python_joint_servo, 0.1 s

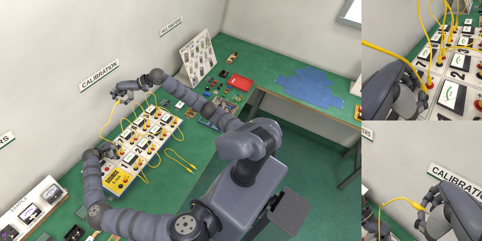R joints 74 17 -42 78 61 -67 20, 684 -8 380, 13 43 -89, 85 43 32, 0, tips 18 36 106, 19 56 107, 6 45 62, -10 43 56, -22 42 51. L joints 66 25 -78 56 109 -45 -14, 651 59 75, -26 -42 -87, -82 57 -3, 0, tips 16 -35 107, 19 -56 108, 7 -45 63, -10 -43 56, -22 -41 51. Torso joints 717. Base. Camera -19 473 1178, 40 -55 -73, -75 -66 9
right.servo_j([1.283, 0.304, -0.725, 1.358, 1.063, -1.178, 0.354])
right.gripper.move(0.000)
right.move_thumb(0.018, 0.036, 0.106)
right.move_index(0.019, 0.056, 0.107)
right.move_middle(0.006, 0.045, 0.062)
right.move_ring(-0.010, 0.043, 0.056)
right.move_little(-0.022, 0.042, 0.051)
left.servo_j([1.153, 0.442, -1.353, 0.986, 1.903, -0.791, -0.240])
left.gripper.move(0.000)
left.move_thumb(0.016, -0.035, 0.107)
left.move_index(0.019, -0.056, 0.108)
left.move_middle(0.007, -0.045, 0.063)
left.move_ring(-0.010, -0.043, 0.056)
left.move_little(-0.022, -0.041, 0.051)
torso.move(0.717)
base.move(0.000, 0.000, 0.000)

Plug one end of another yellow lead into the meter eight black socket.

right.servo_j([1.283, 0.304, -0.725, 1.357, 1.064, -1.177, 0.353])
right.move_thumb(0.021, 0.053, 0.097)
right.move_index(0.024, 0.037, 0.090)
right.move_middle(0.007, 0.045, 0.062)
right.move_little(-0.021, 0.041, 0.051)
left.servo_j([1.147, 0.436, -1.351, 0.977, 1.903, -0.789, -0.249])
left.move_thumb(0.019, -0.057, 0.093)
left.move_index(0.023, -0.036, 0.093)
left.move_middle(0.007, -0.044, 0.063)
left.move_ring(-0.011, -0.043, 0.056)
left.move_little(-0.021, -0.041, 0.052)
